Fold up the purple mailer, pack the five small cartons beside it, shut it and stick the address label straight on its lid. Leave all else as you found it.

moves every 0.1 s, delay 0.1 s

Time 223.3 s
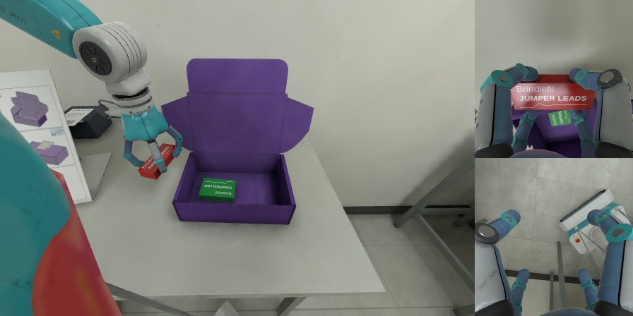C543 R591577156500600500418500558102t500442623i557500623m500558623r443500623e604459127 L457570326501600502449499586054t500533622i534500623m500466622r465500623e392478331 E542542

L553500491499489501500e542541514
L552505493499491500500
L548511494499492500500
L533524496499495500500
L515535498
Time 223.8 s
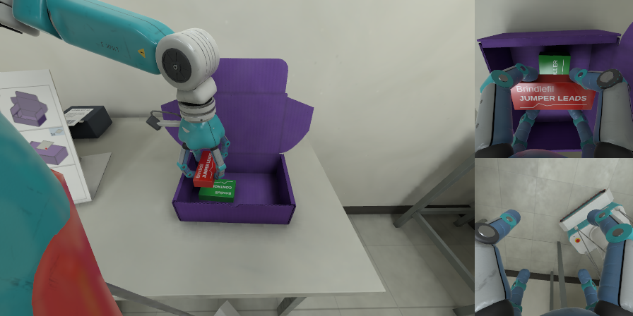C543 R591577156500600500418500558102t500442623i557500623m500558623r443500623e604459127 L483573321500600500434500575054t500533622i534500623m500466622r465500623e413499337 E542542

L504534499
L500525500t500493498i489501497m500511497r512501497
L499512500t500498499i496500499m500504499r504500499
Lt500501500i501500500m500499500r499500500
Lt500502500i502500500m500498500r498500500
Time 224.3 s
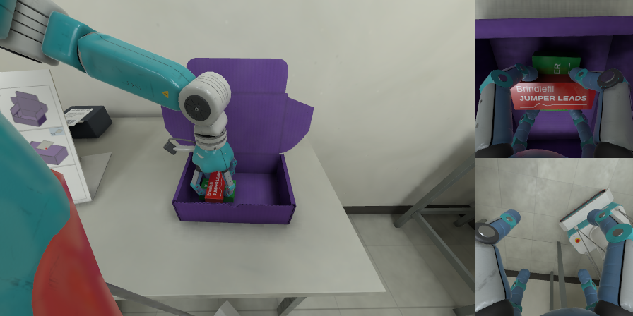C543 R591577156500600500418500558102t500442623i557500623m500558623r443500623e604459127 L486586321500600500434500575056t500534622i535500623m500465622r465500623e419508334 E542542

Lt500503500i503500500m500497500r497500500
Lt500504500i504500500m500496500r496500500
L500499500t500509500i509500500m500491500r491500500
Lr493500500
Lm500495500
hold
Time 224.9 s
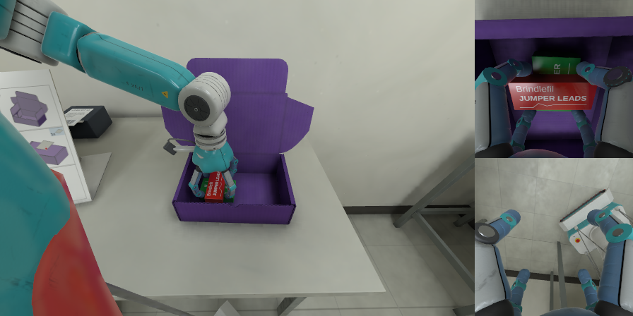C543 R591577156500600500418500558102t500442623i557500623m500558623r443500623e604459127 L485586321500600500434500575075t500544622i544500623m500456623r456500623e418508334 E542542

Lt500500501
Lt500500501
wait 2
L500476499t500508500i508500501m500492501r492500501
L497455500t500509500i509500501m500491501r491500501e494475511
L485455502500504500500m500492500
L471469502499508499500
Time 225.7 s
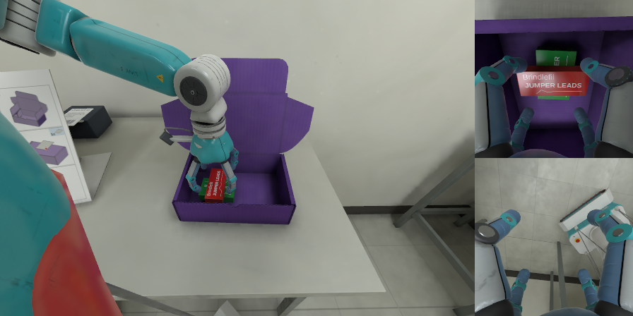C543 R591577156500600500418500558102t500442623i557500623m500558623r443500623e604459127 L485577321500600500434500575088t500551623i551500624m500450624r449500624e417503337 E542542

L457486503498512499500
L449499505498515499500
L446504507498516498500
L445505509498517498500
L447503514499517498500
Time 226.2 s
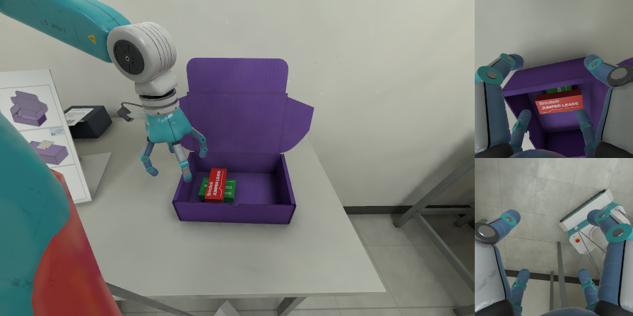C543 R591577156500600500418500558102t500442623i557500623m500558623r443500623e604459127 L463570324502600497452504588094t500554623i554500624m500446623r446500624e397485334 E542542

L450500520500516498500
L452498527500516499500
L458497532500515499500
L468498541500511500500
L479500548501506500500
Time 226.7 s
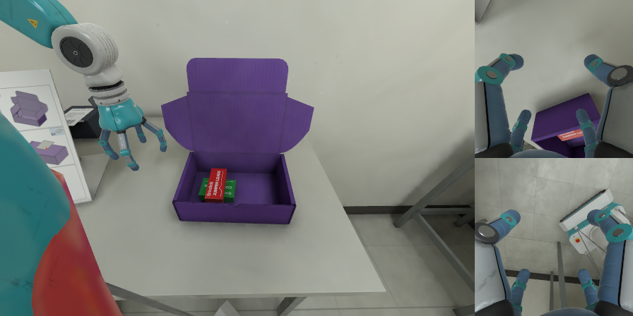C543 R591577156500600500418500558102t500442623i557500623m500558623r443500623e604459127 L437571336504600495480506598094t500554623i554500624m500446623r446500624e386465327 E542542

L494501552501501501500
L505502553501497502500e514518513
L509503553501494503500
L510503554501493503500
L512503552502494502500
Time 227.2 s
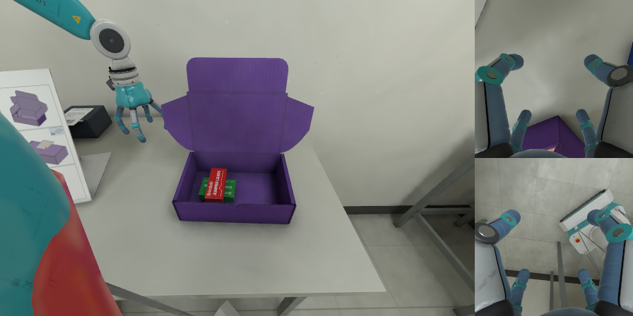C543 R591577156500600500418500558102t500442623i557500623m500558623r443500623e604459127 L434572363502600496480504598094t500554623i554500624m500446623r446500624e391471331 E542542

L515503551504495501500
L521503548506496500500
L527503545509497499500
L533503542511498498500
L533502537512499497500
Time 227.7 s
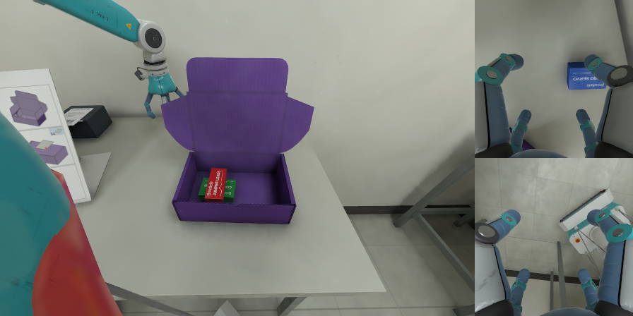C543 R591577156500600500418500558102t500442623i557500623m500558623r443500623e604459127 L444575390501600504472496596094t500554623i554500624m500446623r446500624e405484338 E542542

L522501522
L507499508503500499500
hold
L499499499
hold
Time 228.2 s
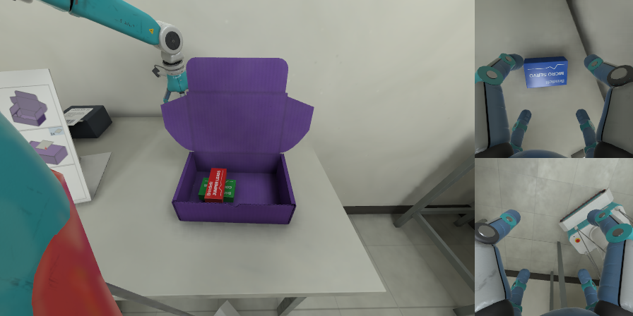C543 R591577156500600500418500558102t500442623i557500623m500558623r443500623e604459127 L453576401504599515471487595094t500554623i554500624m500446623r446500624e414489341 E542542

hold
L500499499
hold
hold
hold
L498517499500499500500
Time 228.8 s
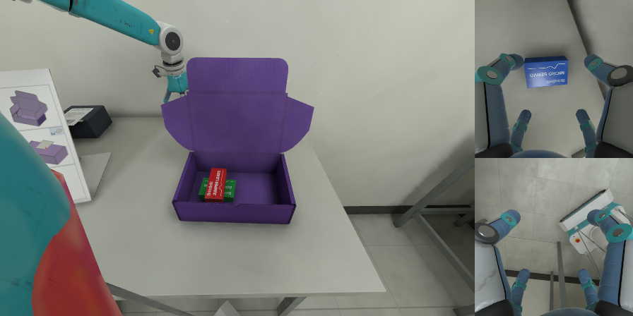C543 R591577156500600500418500558102t500442623i557500623m500558623r443500623e604459127 L454576400504599515471487595094t500554623i554500624m500446623r446500624e414489341 E542542

L497534498500497500500
L498538498
L499530499
L499517499
L499505499
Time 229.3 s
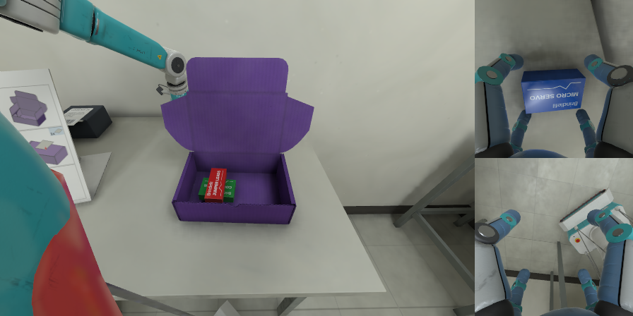C543 R591577156500600500418500558102t500442623i557500623m500558623r443500623e604459127 L453591400504599515468487594094t500554623i554500624m500446623r446500624e419498339 E542542

hold
Lt500494500i497500500m500505501r502500500
Lt500486500i489500500m500513501r510500500
Lm500512500r510500499
Lt500493500i489500500m500511500r511500500
Lt500498500i488500500m500512500r511500500
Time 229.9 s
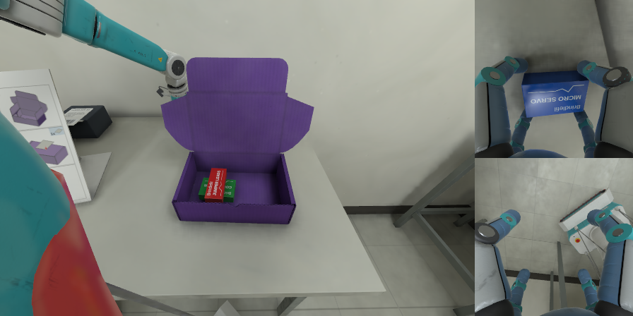C543 R591577156500600500418500558102t500442623i557500623m500558623r443500623e604459127 L453592400504599515468487594074t500542623i546500624m500455624r453500624e420499339 E542542

Lt500496500m500505500r511500500
Lt500495500i498500500m500502500r505500500
Lt500498499i495500499m500504499r503500499
Lt500494498i488500497m500512497r510500497
Lt500489497i481500495m500519495r516500496
L500497500t500488497i480500494m500519495r518500495
L500490500i481500495r517500496
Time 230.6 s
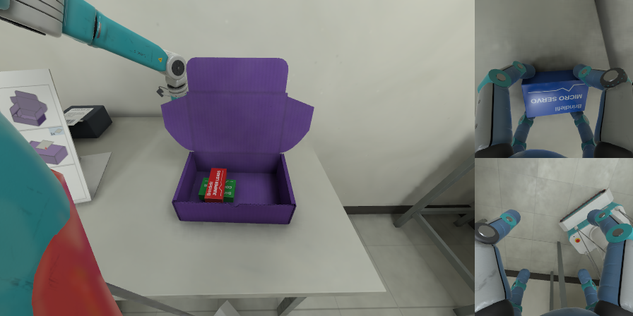C543 R591577156500600500418500558102t500442623i557500623m500558623r443500623e604459127 L453592400504599515468487594063t500539623i538500623m500462623r463500623e420499339 E542542

L500483500t500489498
L499479500
L500480499
L500487500
hold
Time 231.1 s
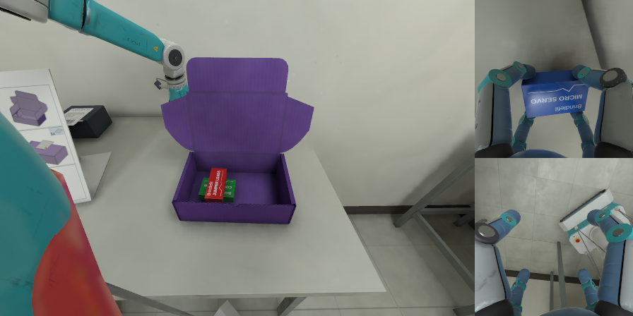C543 R591577156500600500418500558102t500442623i557500623m500558623r443500623e604459127 L453584400504599515468487594062t500538623i537500623m500463623r463500623e416494340 E542542

hold
L492496479497504501500
L483493459494509503500
L477492450492511504500
L479493450492511504500
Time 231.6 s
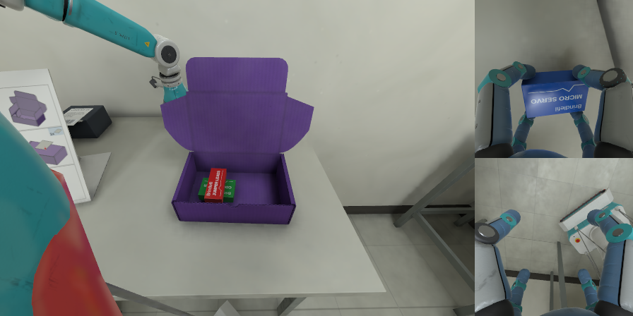C543 R591577156500600500418500558102t500442623i557500623m500558623r443500623e604459126 L449582392502599511474490596062t500538623i537500623m500463623r463500623e409490339 E542542

L481493450492510504500
L481492450493510503500
L482491449496510501500
L484490449498509500500
L486489448500508500500
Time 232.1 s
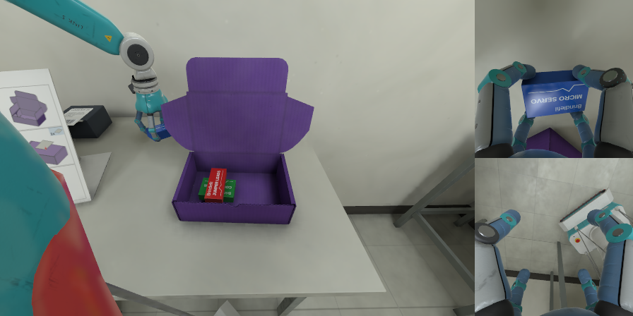C543 R591577156500600500418500558102t500442623i557500623m500558623r443500623e604459127 L439579365498600499494501600062t500538623i537500623m500463623r463500623e395478333 E542542

L489488448501507499500
L500488449501503498500
L513488452500498498500
L528489459499492499500
L539489465499488500500e510518509
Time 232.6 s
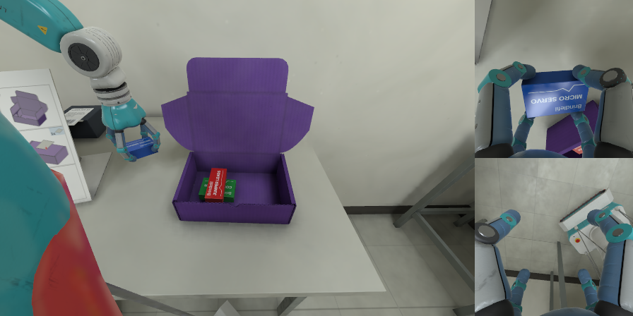C543 R591577156500600500418500558102t500442623i557500623m500558623r443500623e604459127 L437573338500600501501499600062t500538623i537500623m500463623r463500623e387467328 E542542

L544490470499485500500e517525513
L546491474500484499500
L549494479501484499500i482499495m501518495r516499496
L551497485502484500500i482499495m501518495r516499496
L554499492503484500500i482499495m501518495r516499496
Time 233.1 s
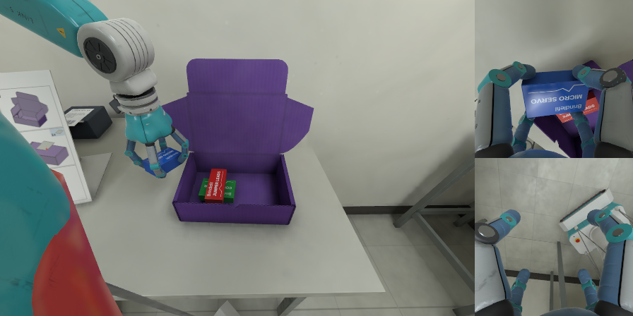C543 R591578156500600500418500558102t500442623i557500623m500558623r443500623e604459127 L460569322500600501476499597062t500538623i537500623m500463623r463500623e396483334 E542542

L555501497504485499500i482499495m501518496r516499496e548540510
L554501499505485499500i482499495m501518496r516499496e551534508
L554501498506485499500i482498495m502518495r516498496e554531504
L553502498506486499500i482498495m502518495r516498496
L551504499505486500500i482498495m502518495r516498496
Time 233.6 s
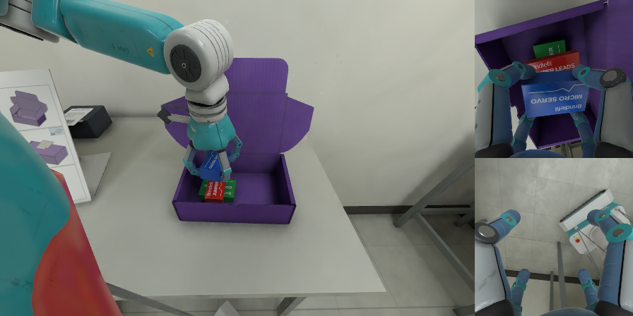C543 R591577156500600500418500558102t500442623i557500623m500558623r443500623e604459127 L489569320500600509449492586062t500538623i537500623m500463623r463500623e422503338 E542542

L544513499504488500500i482498495m502518495r516498496
L534524499503491499500i482498495m502518495r516498496
L517534499502495499500i482498495m502518495r516498496
L505539500i482498495m502518495r516498496
L499534500i482498495m502518495r516498496
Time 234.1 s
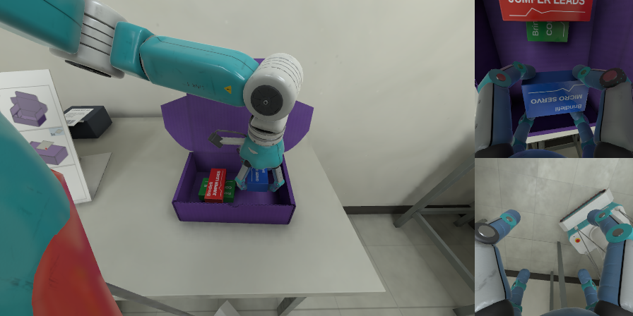C543 R591577156500600500418500558102t500442623i557500623m500558623r443500623e604459127 L510580320498599515434487574061t500538623i537500623m500463623r463500623e443515333 E542542

L499525499t500492498i486499497m501513497r512499497
L500513499t500497499i495500499m500505499r504500499
Lt500501500i501500500m500499500r499500500
L499499500t500502500i502500500m500498500r498500500
Lt500503500i503500500m500497500r497500500
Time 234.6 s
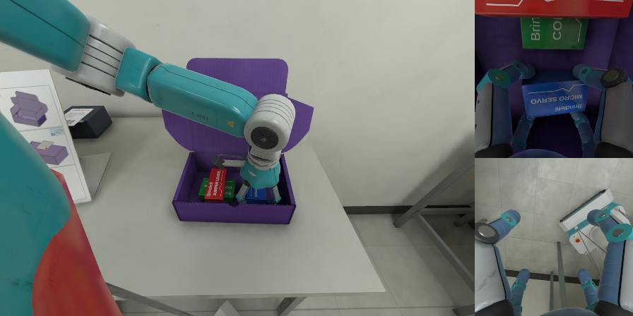C543 R591577156500600500418500558102t500442623i557500623m500558623r443500623e604459127 L510591320498599516434487574064t500539623i539500623m500462623r462500623e443520330 E542542

Lt500504500i504500500m500496500r496500500
Lt500509500i510500500m500490500r490500500
Lt500507500i508500500m500490500
Li505500500m500490500r494500500
Lt500501500m500492500r498500500
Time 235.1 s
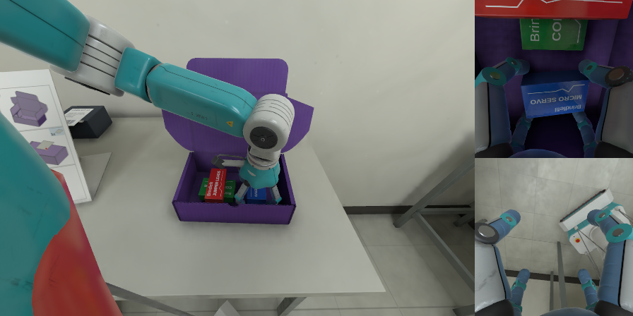C543 R591577156500600500418500558102t500442623i557500623m500558623r443500623e604459127 L510591320498599516434487574079t500548623i547500623m500455623r453500623e443520330 E542542

Lm500493500
hold
hold
L500478499e501490508
L500456499
L498447499m500502500
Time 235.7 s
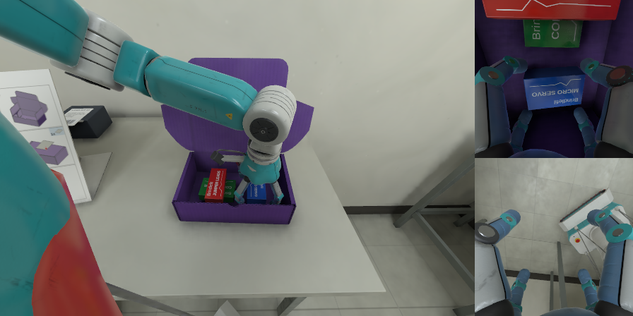C543 R591577156500600500418500558102t500442623i557500623m500558623r443500623e604459127 L510585320498599516434487574088t500549623i548500623m500447623r451500623e443518331 E542542

L492450497499502501500m500504500
L476466491496506501500m500504500
L461483486494510500500m500503500
L452493482493512500500
L451496481493512500500e454484501
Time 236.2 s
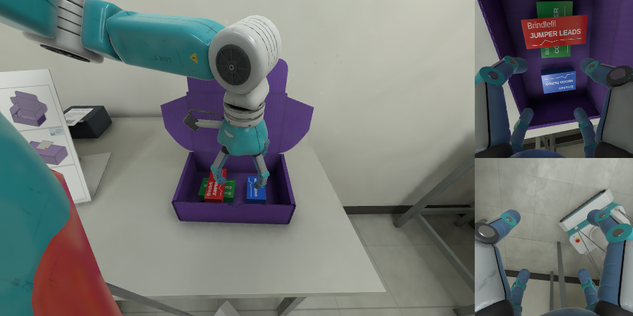C543 R591577156500600500418500558102t500442623i557500623m500558623r443500623e604459127 L498567315500600510442492581084t500549623i548500623m500451623r451500623e434509337 E542542

L452497481494512500500e456481499
L455497483494511500500
L471498489495507501500
L490499496
hold
